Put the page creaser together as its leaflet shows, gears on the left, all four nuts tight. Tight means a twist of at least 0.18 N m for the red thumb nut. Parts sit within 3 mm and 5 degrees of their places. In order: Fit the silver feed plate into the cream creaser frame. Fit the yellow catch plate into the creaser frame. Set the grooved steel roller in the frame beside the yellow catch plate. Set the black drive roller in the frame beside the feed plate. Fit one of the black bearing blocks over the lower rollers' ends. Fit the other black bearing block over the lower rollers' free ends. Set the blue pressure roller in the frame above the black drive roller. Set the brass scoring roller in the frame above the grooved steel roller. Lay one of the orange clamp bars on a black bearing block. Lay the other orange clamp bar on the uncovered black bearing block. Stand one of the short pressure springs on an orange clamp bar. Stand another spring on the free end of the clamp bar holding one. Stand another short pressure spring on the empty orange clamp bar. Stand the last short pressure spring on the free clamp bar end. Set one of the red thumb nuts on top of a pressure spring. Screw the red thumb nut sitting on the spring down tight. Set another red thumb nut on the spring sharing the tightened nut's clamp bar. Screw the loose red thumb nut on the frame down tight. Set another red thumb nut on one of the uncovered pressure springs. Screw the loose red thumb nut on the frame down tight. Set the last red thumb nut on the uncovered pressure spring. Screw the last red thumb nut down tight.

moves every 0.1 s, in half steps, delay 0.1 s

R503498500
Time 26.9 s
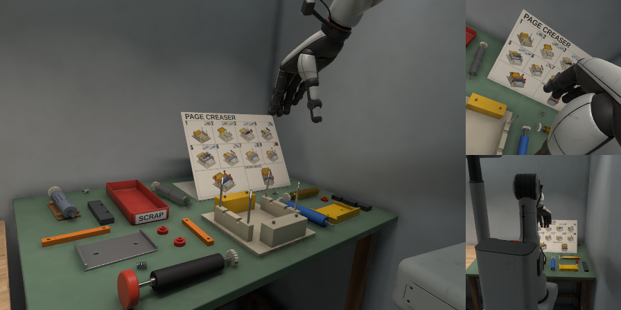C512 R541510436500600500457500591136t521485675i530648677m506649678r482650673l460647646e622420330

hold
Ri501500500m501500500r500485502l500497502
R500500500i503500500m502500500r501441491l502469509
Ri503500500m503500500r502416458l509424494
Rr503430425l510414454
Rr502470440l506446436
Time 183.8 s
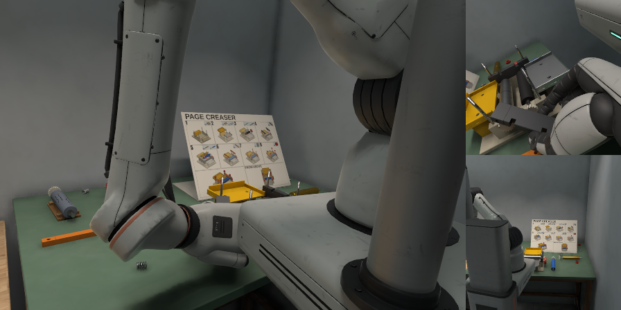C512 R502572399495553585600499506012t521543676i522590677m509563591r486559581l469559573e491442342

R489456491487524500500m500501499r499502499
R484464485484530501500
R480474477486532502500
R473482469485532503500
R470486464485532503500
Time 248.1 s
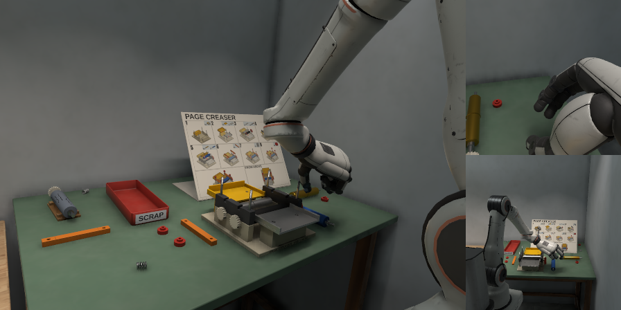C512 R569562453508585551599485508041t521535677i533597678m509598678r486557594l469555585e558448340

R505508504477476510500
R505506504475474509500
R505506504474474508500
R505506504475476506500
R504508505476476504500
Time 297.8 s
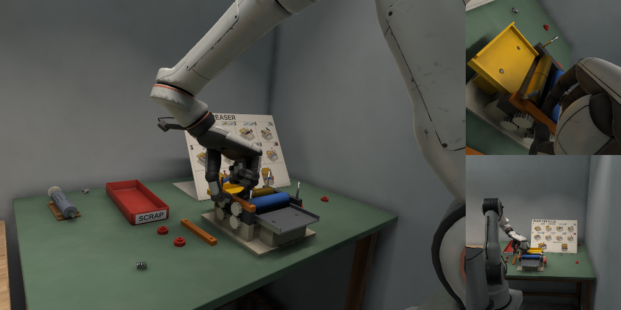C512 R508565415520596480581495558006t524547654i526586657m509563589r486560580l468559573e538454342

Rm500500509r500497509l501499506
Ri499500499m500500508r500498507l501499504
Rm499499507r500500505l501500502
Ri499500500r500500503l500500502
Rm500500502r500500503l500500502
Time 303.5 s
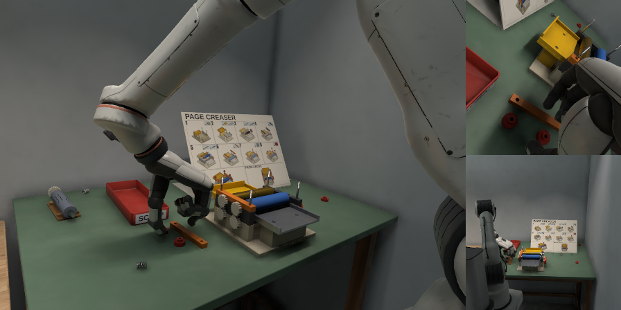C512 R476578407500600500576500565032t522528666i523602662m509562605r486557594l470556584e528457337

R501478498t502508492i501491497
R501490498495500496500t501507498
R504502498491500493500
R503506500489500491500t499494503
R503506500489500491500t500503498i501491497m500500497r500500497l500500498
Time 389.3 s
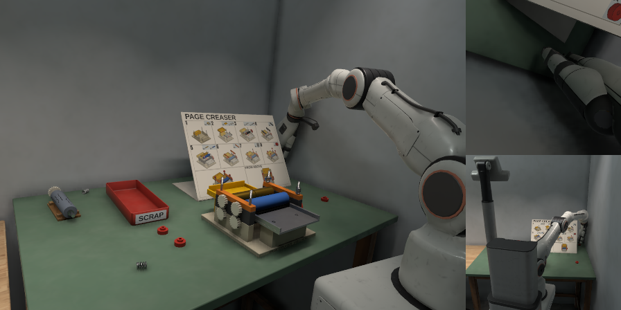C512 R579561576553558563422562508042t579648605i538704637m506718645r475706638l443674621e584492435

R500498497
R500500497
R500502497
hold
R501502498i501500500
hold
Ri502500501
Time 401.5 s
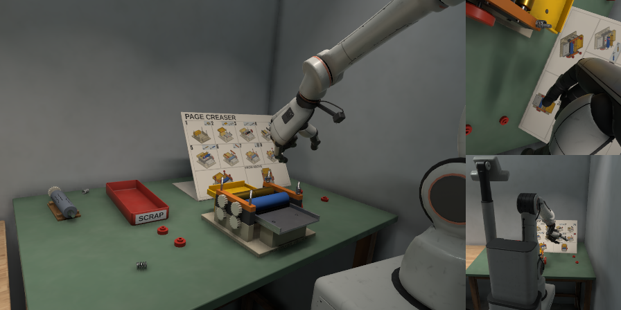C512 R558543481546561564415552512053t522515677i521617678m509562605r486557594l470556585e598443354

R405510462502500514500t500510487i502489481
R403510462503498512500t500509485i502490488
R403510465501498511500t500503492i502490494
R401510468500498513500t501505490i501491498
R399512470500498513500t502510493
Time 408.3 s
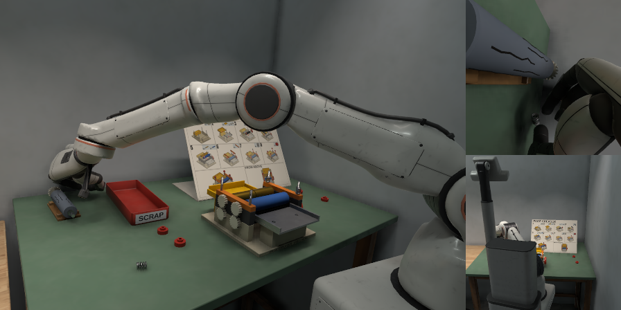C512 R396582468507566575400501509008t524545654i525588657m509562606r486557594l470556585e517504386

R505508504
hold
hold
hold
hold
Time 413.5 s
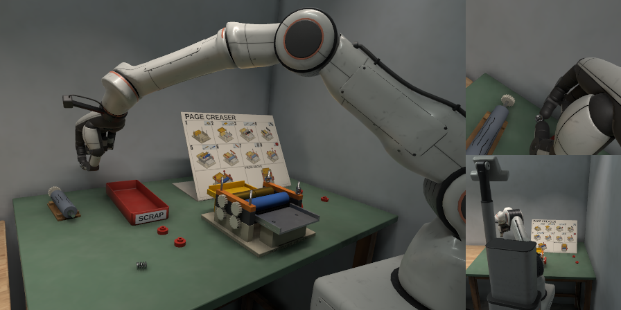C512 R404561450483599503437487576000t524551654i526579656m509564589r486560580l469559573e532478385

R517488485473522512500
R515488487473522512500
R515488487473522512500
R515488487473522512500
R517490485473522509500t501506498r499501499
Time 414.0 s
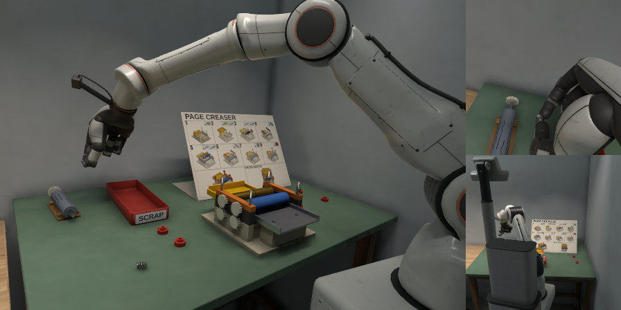C512 R407558445470594483456502590000t524551654i526579656m509564589r486560580l469559573e536473385

R515492484473522509500
R516492482473522509500
R518494484473522509500
R517492485473522509500
R517494485474522508500
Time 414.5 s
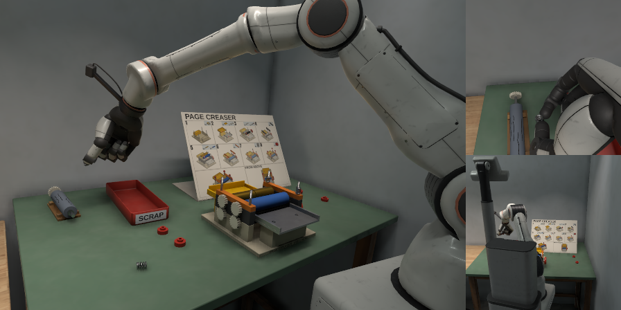C512 R410556440455584468475522594000t525552654i526579656m509564589r485561579l469559572e540469384

R515494484474522508500
R516496482472522506500
R516498482472522506500
R516496482472522506500
R516498482472522506500
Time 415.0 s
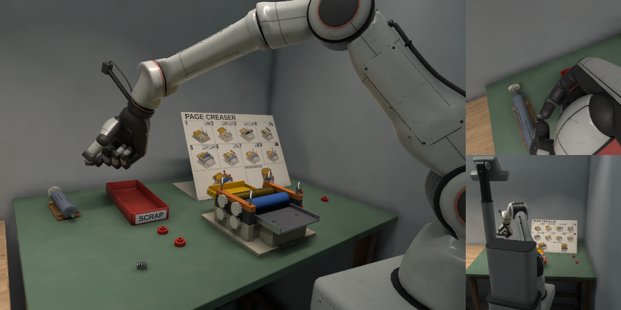C512 R413555435441570460494545589000t525552654i526579656m509564589r485561579l469559572e544465384

R516498482472522506500
R518498481471522505500
R516498479472522503500
R515500481472522503500
R516502479472524503500
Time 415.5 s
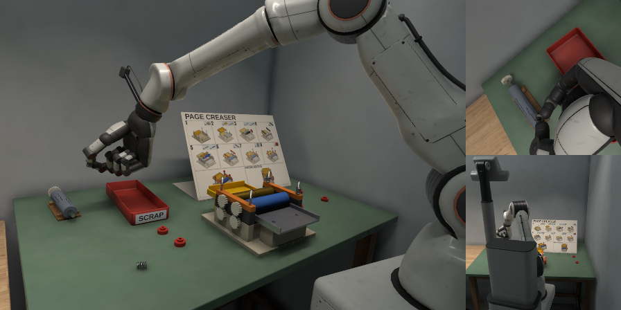C512 R416554430428555458509567573000t525552654i526579656m509564589r485561579l469559572e548462383

R518502481472524503500
R516502479472522503500
R515500481472522503500
R514502478473522502500
R514502478472522501500
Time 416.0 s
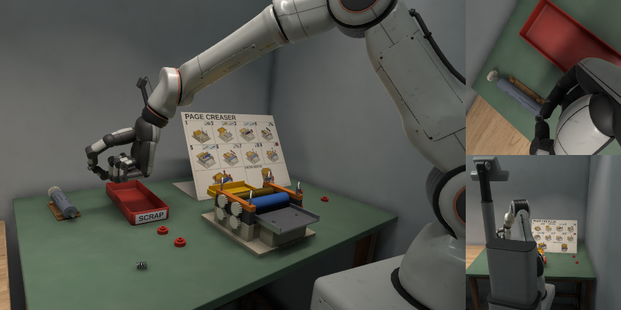C512 R419555425417542464521585549000t525552654i526579656m509564589r485561579l469559572e551460382

R514502478472522501500
R514502478472522501500
R516504477472522501500
R514504478472522501500
R514504478472522501500
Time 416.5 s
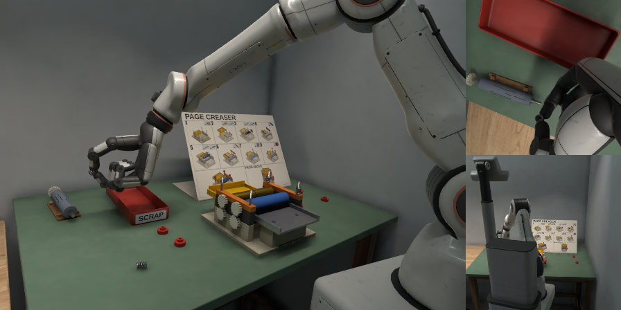C512 R422556419409532474528594519000t525552654i526579656m509564589r485561579l469559572e554458380

R514506478473522499500
R514506478473522499500
R514506478473522499500
R513504477470522499500
R513506477470520499500
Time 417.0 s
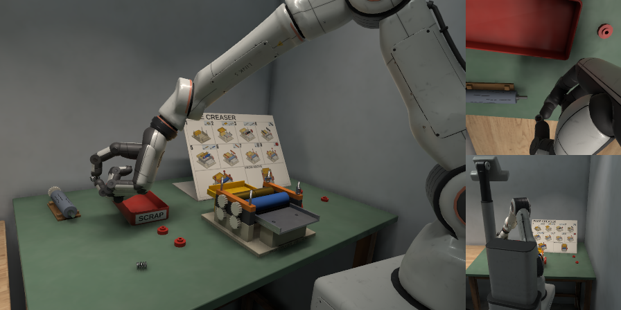C512 R425558414404527488528595487000t525552654i526579656m509564589r485561579l469559572e556456379

R514508478471520498500
R514508478472522496500
R512506479471522498500
R512506479471522498500
R512508479471522498500
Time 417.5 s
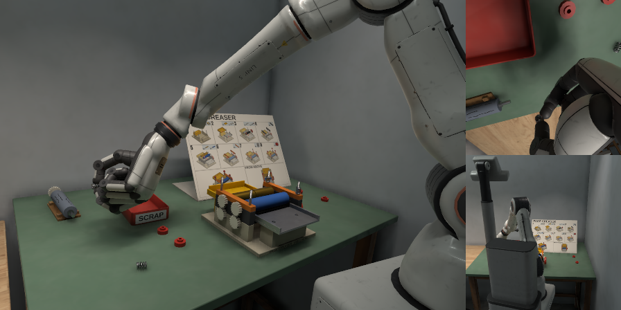C512 R427560409404527502523586455000t525552654i526579656m509564589r485561579l469559572e557455377

R512508479472520496500
R513510477472520496500
R512508479472522496500
R510508480471522495500
R510510480471520495500
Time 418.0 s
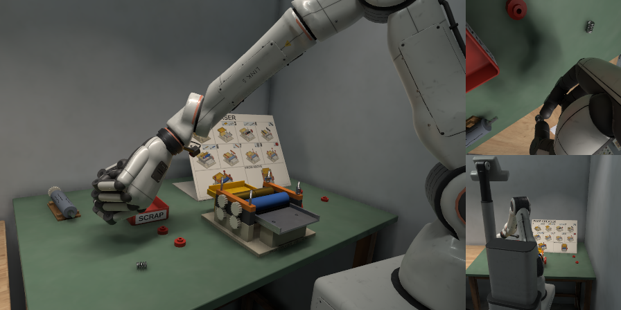C512 R430563403407533515513570429000t525552654i526579656m509564589r485561579l469559572e558454376

R510512480472520496500
R512512479472520496500
R510510480471522495500
R512510481471522495500
R508508486480514497500
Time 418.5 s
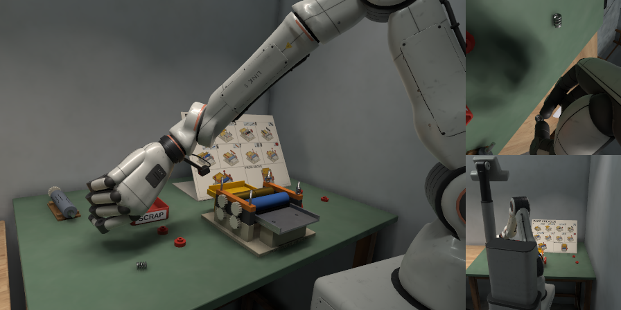C512 R433568398413543524498547412000t525552654i526579656m509564589r485561579l469559572e558454375

R505502494490506500500
hold
R503498500502498501500
Rt502506497i500497499
hold
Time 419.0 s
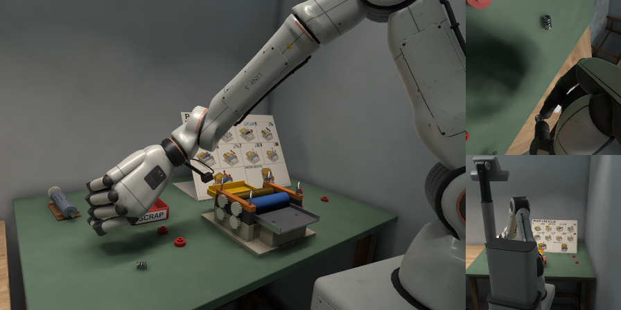C512 R434568397414545525495541409000t525552654i526579656m509564589r485561579l469559572e558454375

R504502495491506498500
R507508488481516495500
R508512483474520495500
R509514482472522493500t499503499i501495498
R511516483471522492500
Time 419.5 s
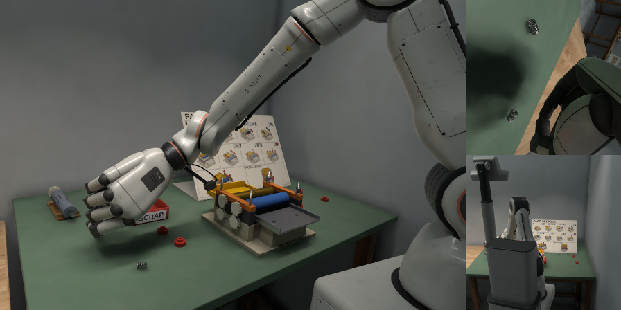C512 R435571395418550527487530405000t526557652i526577656m509564589r485561579l469559572e558454375

R509514485472520493500t498498503i500499501m499498517r501496515l501496512
R505506491484512498500t499501502i500499501
Rt499502502
Rt500504500i500498500
R503498500500500500500t500501499i500497499m500501500r500500499
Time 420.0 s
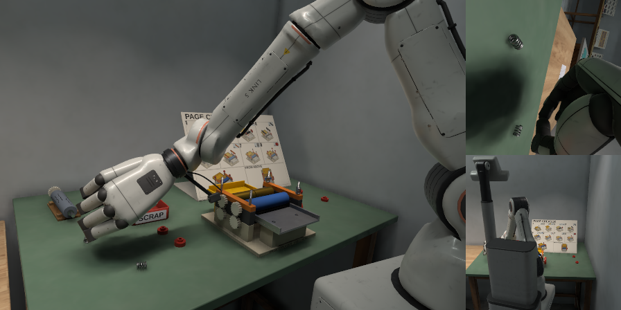C512 R436574392425559529474513404000t525557655i526576657m509561605r486557594l470555584e557455375

Rt500501499i500496498m500500496r500501496l501501497
Rt500501499i501496498m500500495r500500496l501501496 B499502500
Rm500500495r500500496 B495507500
Rm500500496r499501496l500501497 B489516500
Rm500501497 B482524500
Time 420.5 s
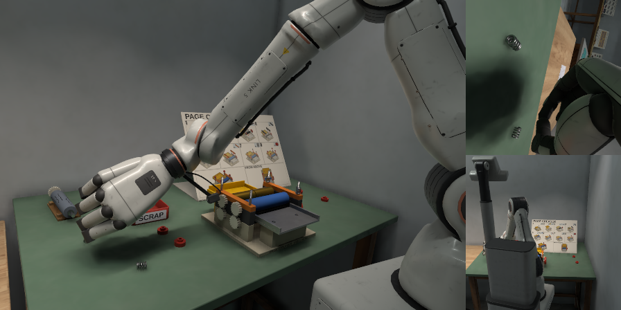C512 R435574390425559529474513404000t524557654i527574657m509562600r486557589l470556581e556455374

B476532500
Rr500501499l500500499 B472539500
Rm500500499 B468545500
Rt500501499i500498499 B465548500
Rr500500499 B462552500
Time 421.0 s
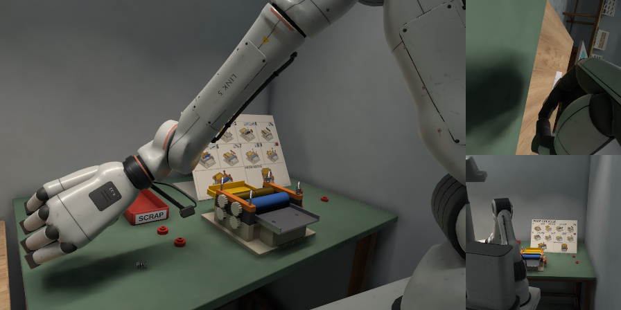C512 R423575368425559529474513404000t524557654i527574657m509562597r486559587l469557578e545455354

B462554501
B461554501
Rl501500500 B463552500
B464549500
B467545500
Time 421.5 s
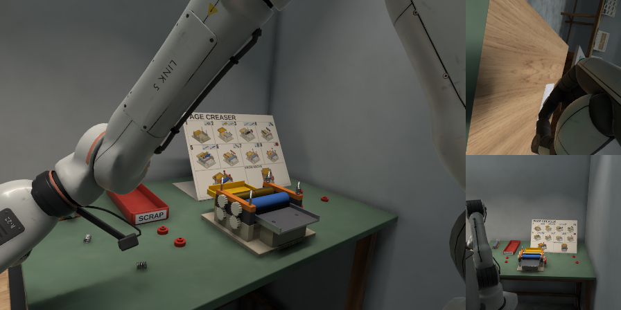C512 R406574336425559529474513404000t524556654i527574657m509562597r486558586l469557578e528455322

B472539500
B477533500
B482525500
B488517500
R502498501 B494508500
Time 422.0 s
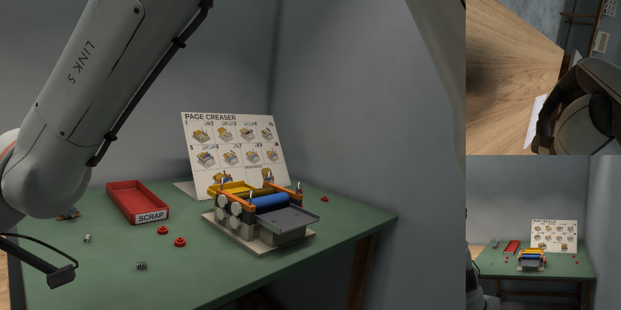C512 R395574316425559529474513404000t524556654i527574657m509562597r486558586l470557578e516455300

hold
hold
Ri501499499
hold
hold
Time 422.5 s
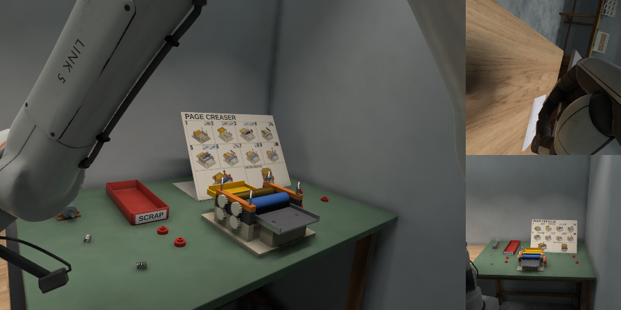C512 R394574315425559529474513404000t524557654i527574657m509562597r486558586l470557578e515455298

hold
R515496504500492497500
R528494509498484496500t500496500i499504500m500500503r500500502l501499502
R541492519498476493500t500489502i499512500m500499507r500499506l501498504
R548494522499470489500t500486503i498516500m500500503r500499507l500499506
R553494529498466486500t500490500i498512500m500500503r500498504l500499503
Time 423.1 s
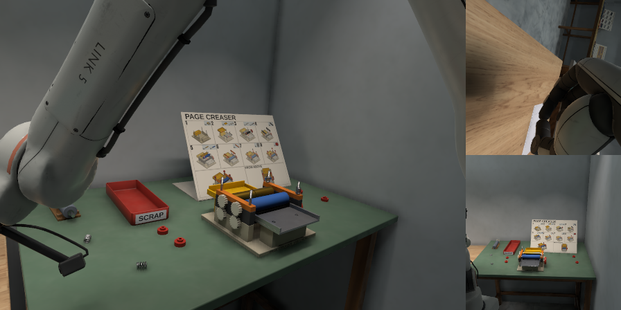C512 R399574316424561520485513402000t524553654i527579656m509562600r486558589l470556580e516454300

R552494531497466485500m500500504r500500503l500500502
R548494532498466486500i499501500r500500501
R545496533499466484500
R544496534499466484500i500499500
R543496536501466486500
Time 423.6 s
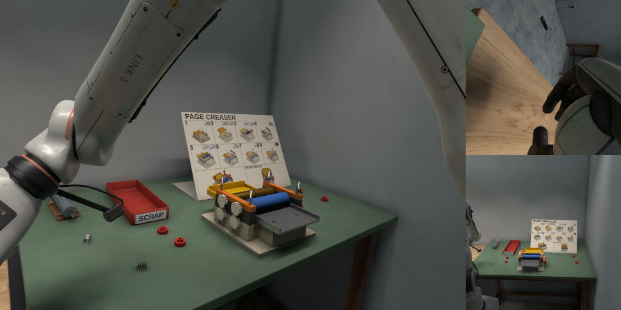C512 R413572322429570495518511402013t524542654i525591657m509561606r486557594l470555584e516457308

R540496539504466485500
R533496539504466485500
R530498539504466485500
R531498542505466486500
R528498542507466488500
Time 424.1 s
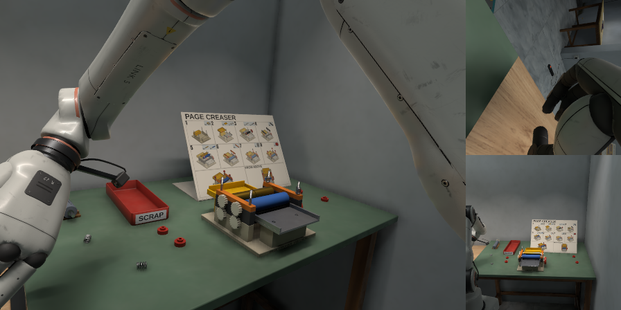C512 R424572332443578475550509414012t524542654i525591657m509562606r486557594l470555584e510464316

R525498542508466486500
R522500543508466486500
R518500545509464489500
R516502545510464490500
R516502545510466490500
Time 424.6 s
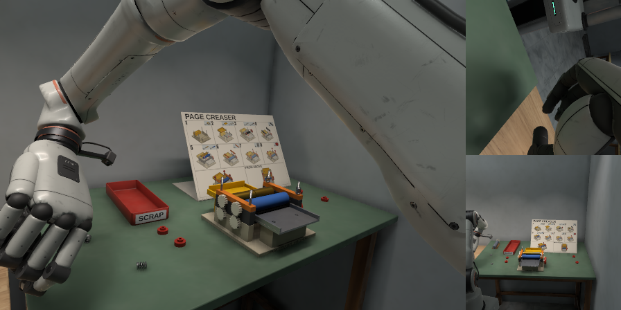C512 R432572344462585464576507436012t524542654i525591657m509562606r486557594l470555584e503474322

R512502547510466490500
R510502549512466491500
R508504549513466493500
R505504549513466493500
R503506551513464493500
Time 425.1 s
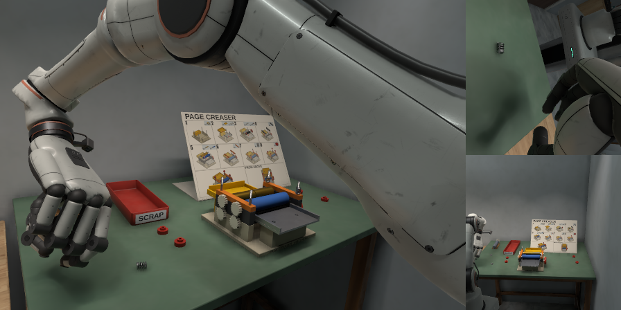C512 R436573357480591463593506464012t524542654i525591657m509562606r486557594l470555584e495484326

R501506551514466495500
R498506552515466497500
R497506553515466497500
R493506555514466498500
R491506557514466498500
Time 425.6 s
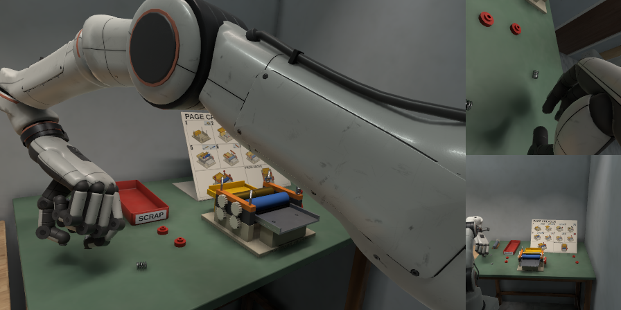C512 R437575372496595469600503497012t524542654i525591657m509562606r486557594l470555584e489495327

R489508557516464499500
R486508557516464502500
R484508556516466502500
R483506555515468504500
R484506543510476503500
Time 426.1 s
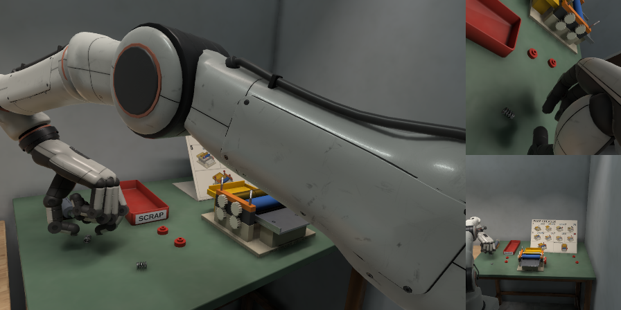C512 R434578388505598481595501530012t524542654i525591657m509562606r486557594l470555584e486501327

R489502530509484502500
R495500514506490502500
R498496503
R500498500503500502500
hold
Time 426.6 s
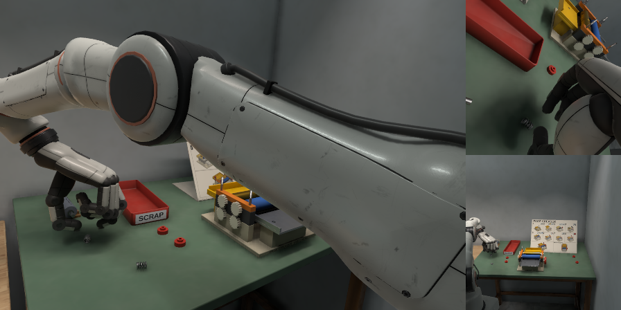C512 R432579395506599486590500543012t524542654i525591657m509562606r486557594l470555584e485503327

hold
R502498497504506501500
R502498494508512503500
R501498493512516504500
R501496493516518505500
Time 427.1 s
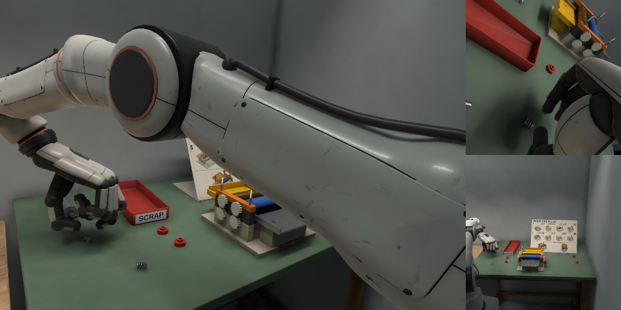C512 R431579395504599490592500539012t524542654i525591657m509562606r486557594l470555584e485501326

R501498493514516505500
R501498496508512503500
R501498498504506501500
hold
hold
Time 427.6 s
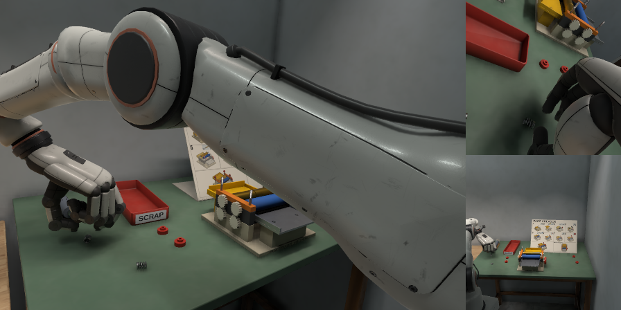C512 R431579395500600500596500527012t524542654i525591657m509562606r486557594l470555584e485498324

hold
R502512504
R500526510
R500526510
R501518506499500502500
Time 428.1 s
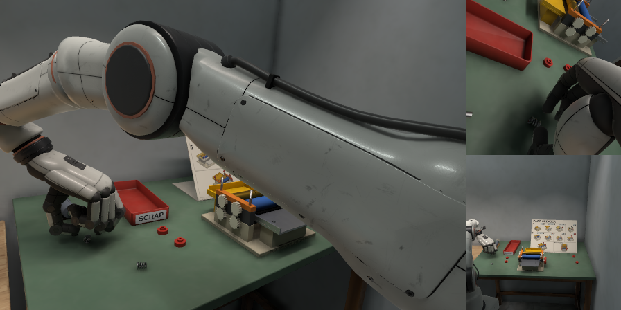C512 R430583396501600500596499527012t524542654i525591657m509562606r486557594l470555584e485501325

R500512503
R502510501
R502504501
hold
R503498500
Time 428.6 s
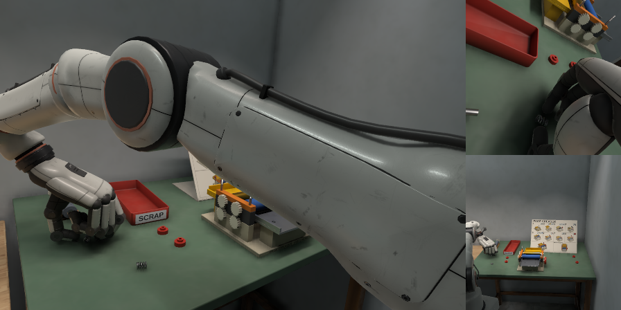C512 R430586397500600499596500527012t524542654i525591657m509562606r486557594l470555584e484504326

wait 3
R503500500
R503502500
hold
R502500497
R502500497t500502500i500497500
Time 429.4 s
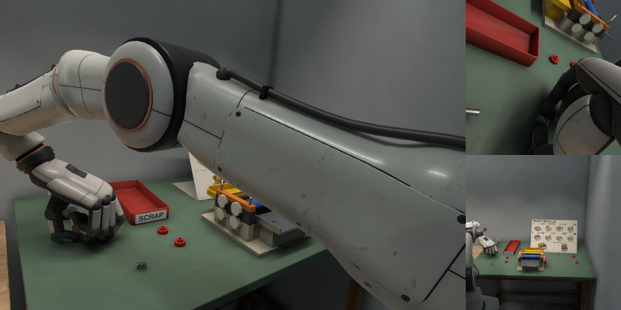C512 R430587397500600500596500527012t524542654i525591657m509562606r486557594l470555584e484504326

Rt500505500i500495500
R503500500
Ri501495500
Rt500502500i501495500
Rt500502500
